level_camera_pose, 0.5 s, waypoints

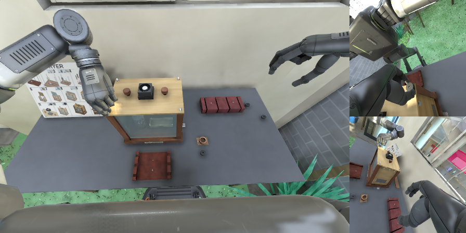R 330 245 306, -17 98 11, -82 -21 53, 61, tips 15 9 125, 24 84 125, 6 84 126, -10 40 66, -22 39 60. L -233 342 254, 0 100 0, -33 0 94, 8, tips 20 -31 124, 15 -64 125, 7 -45 63, -10 -43 56, -22 -41 51. Base. Head -2 54. Camera 616, 0 84 55, 100 0 0
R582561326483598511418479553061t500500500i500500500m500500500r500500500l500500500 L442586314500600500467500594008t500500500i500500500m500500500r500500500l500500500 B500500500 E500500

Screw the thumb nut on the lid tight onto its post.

R582561326483598512418479553060m500499500r500500499l501500499 L442586314500600500467500594014t500504500i500496500r500501500l500500501
